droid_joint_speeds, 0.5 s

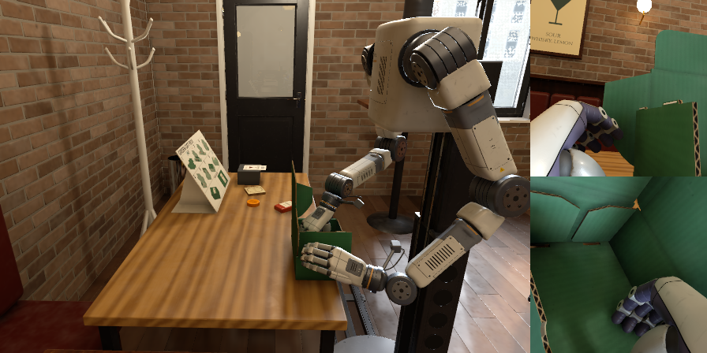R joints -19 14 -41 103 -7 -44 8, 272 -6 817, -1 0 -100, 79 61 -1, 41, tips 15 18 124, 21 75 124, 4 74 124, -13 77 122, -27 80 109. L joints -34 1 8 81 149 -60 -113, 299 170 900, 66 -67 -34, -65 -29 -70, 72, tips 15 0 123, 21 -86 125, 4 -87 126, -13 -87 122, -28 -89 109. Torso joints 907. Base. Camera 418 993 1413, 2 -94 -33, -100 -2 0

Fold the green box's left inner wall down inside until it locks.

[0.00, 0.01, 0.00, 0.00, 0.01, 0.00, 0.00, 0.54, 0.000, 0.000, 0.000, 0.000, 0.000, 0.000, 0.000, 0.000, 0.000, 0.000, 0.000, 0.000, 0.000, 0.000, 0.000, 0.21, 0.16, -0.10, -0.26, -0.15, -0.32, -0.08, 0.70, 0.003, -0.059, -0.006, 0.000, 0.033, -0.004, 0.000, 0.020, -0.004, 0.000, 0.009, 0.000, 0.001, 0.006, 0.000, 0.000, 0.000, 0.000, 0.000]
